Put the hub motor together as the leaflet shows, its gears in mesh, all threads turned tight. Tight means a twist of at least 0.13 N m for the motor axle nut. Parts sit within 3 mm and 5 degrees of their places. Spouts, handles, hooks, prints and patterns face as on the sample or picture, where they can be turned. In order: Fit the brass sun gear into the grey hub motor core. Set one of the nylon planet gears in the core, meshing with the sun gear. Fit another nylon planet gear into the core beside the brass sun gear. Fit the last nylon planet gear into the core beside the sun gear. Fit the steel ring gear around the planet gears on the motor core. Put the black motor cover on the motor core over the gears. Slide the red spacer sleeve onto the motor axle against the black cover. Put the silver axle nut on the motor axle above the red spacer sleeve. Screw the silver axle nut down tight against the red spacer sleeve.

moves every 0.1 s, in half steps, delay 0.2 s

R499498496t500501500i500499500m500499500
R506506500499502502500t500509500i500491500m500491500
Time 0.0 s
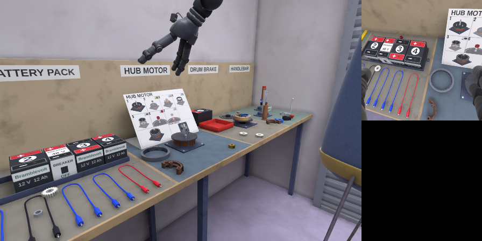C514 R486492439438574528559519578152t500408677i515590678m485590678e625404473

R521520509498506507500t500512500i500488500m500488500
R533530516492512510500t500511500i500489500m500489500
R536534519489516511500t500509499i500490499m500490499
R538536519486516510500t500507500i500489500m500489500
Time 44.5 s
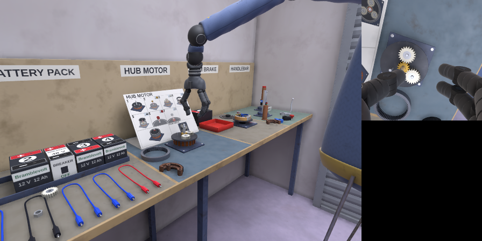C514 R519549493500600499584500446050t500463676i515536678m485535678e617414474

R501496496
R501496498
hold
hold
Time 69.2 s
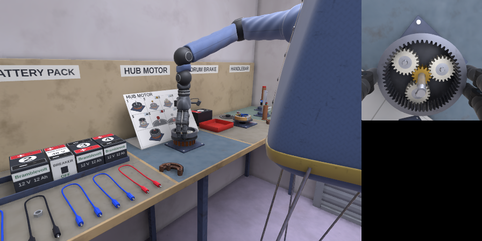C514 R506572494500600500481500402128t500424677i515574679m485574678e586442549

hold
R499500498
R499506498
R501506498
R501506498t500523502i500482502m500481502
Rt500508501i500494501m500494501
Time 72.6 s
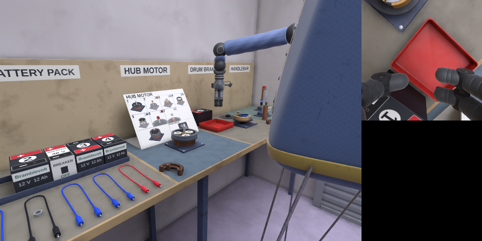C514 R566558581500600499481498402039t500467664i515528659m485529659e665449547

R545504596t500499500i500501500m500501500
R547508597t500503499i500498499m500498499
R547510597t500499500i500502501m500502501
R547512595t500500499
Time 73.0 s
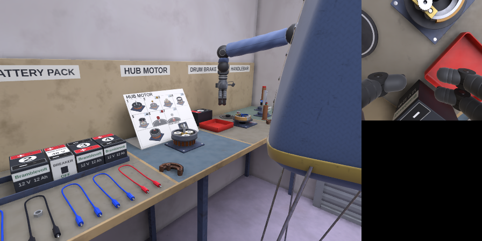C514 R577560603500600499481499402041t500466660i515530659m485530660e665449547

R547514597e465496509
R549520595i500501500m500501500
R546524591
R546538585
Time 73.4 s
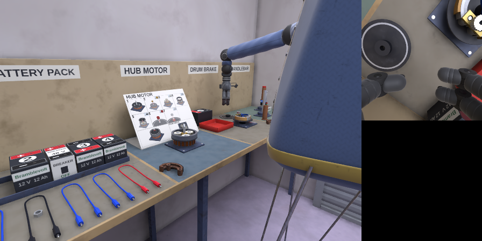C514 R588564624500600499481498402042t500467659i515531660m485531660e661450548

R542548580
R530558556
R517558531
R506546509
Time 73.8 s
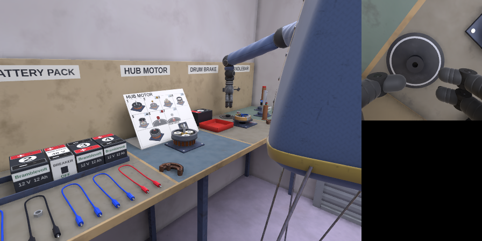C514 R598573642500600498481498402043t500466659i515532660m485532660e651452551

R499526498
hold
R499498496
hold
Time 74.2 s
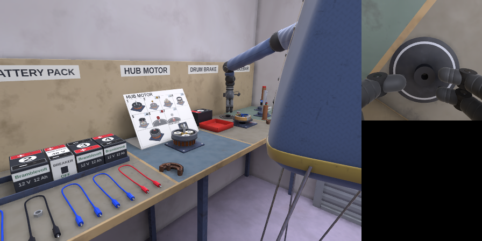C514 R600582645500600499481500402043t500466659i515532660m485532660e646457552

hold
hold
hold
R499494496
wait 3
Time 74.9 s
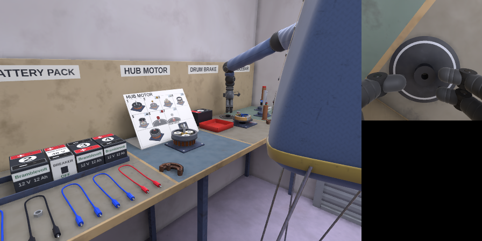C514 R599582645500600500481500402043t500466659i515532660m485532660e646457552

R498504494
R495510491
R495514491e485526504
R497516490e486528502
R500524492e484534502
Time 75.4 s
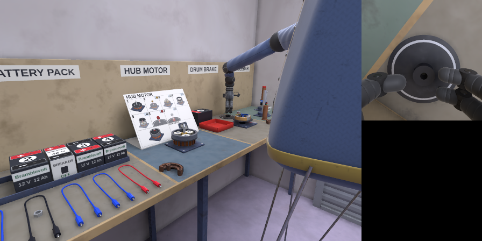C514 R599584644500600500481500402043t500466659i515532660m485532660e646458552

R499528496t500505500i500496500m500496500
R501522498t500506500i500495500m500495500
R499510496i500495500m500495500
R501500496t500503500i500495500m500495500
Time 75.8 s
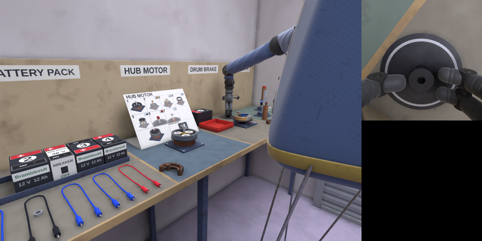C514 R598590644500600500481500402042t500467659i515531660m485531660e646463552

Rt500498500i500495500m500495500
Rt500497500i500495500m500495500
Ri500500499m500495500
Ri500501500m500495500
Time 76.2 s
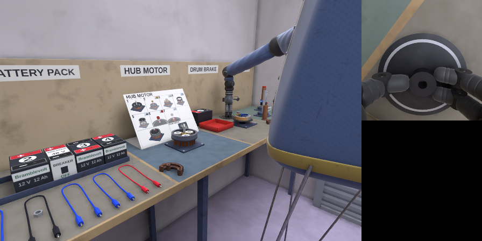C514 R598591644500600500481500402031t500472659i515525660m485525660e645463552

Rm500495500
Rt500504499i500498500m500499499
Rt500506499i500496499m500499499
hold
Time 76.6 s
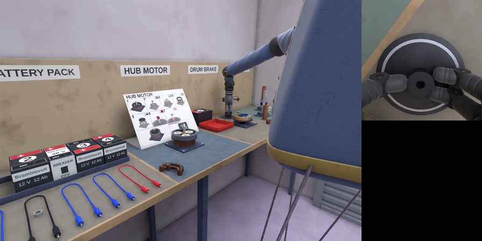C514 R598591644500600500481500402031t500469659i515525660m485520660e645463552

Rt500505499i500496499m500497499
Rm500496498
Rt500505498i500495499m500495498
R499492496t500506498
R501474496m500494498
R500452492i500495498
R496426476t500507497i500494497
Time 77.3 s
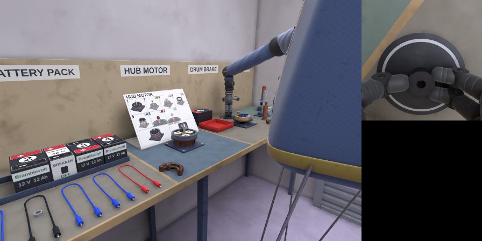C514 R598591644500600500481500402028t500472659i515523660m485521660e645463552

R490410455t500506497m500494497
R481412431t500507497
R474424414t500508497m500493497
R468440405i500493497
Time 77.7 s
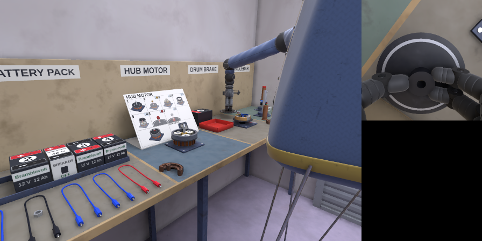C514 R596576638500600501481501402027t500472659i515522660m485521661e654458551

R462452400e532490489
R458460398
R455464394
R453470395
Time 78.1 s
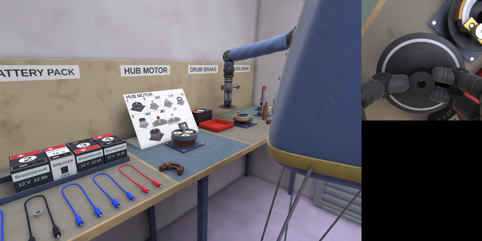C514 R589564618500600501481501402027t500472659i515522660m485521661e667455547

R449474396
R445476399e488490503
R441480398
R437482397
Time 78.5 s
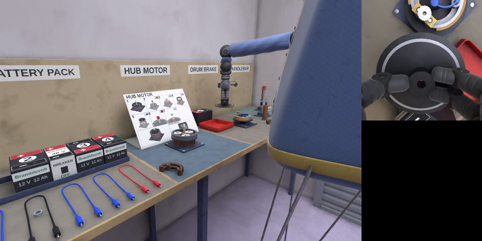C514 R578559597500600501481501402027t500472659i515522660m485521661e671455545

R437484399
R437486399e466488511
R436488401e456470512
R433488400e445466513
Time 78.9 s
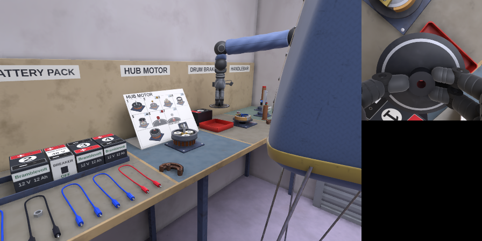C514 R565556576500600501481501402027t500472659i515522660m485521661e667453546

R432488402e444476513
R432488402e437478513
R432490404e430462511
R432490404e424462508
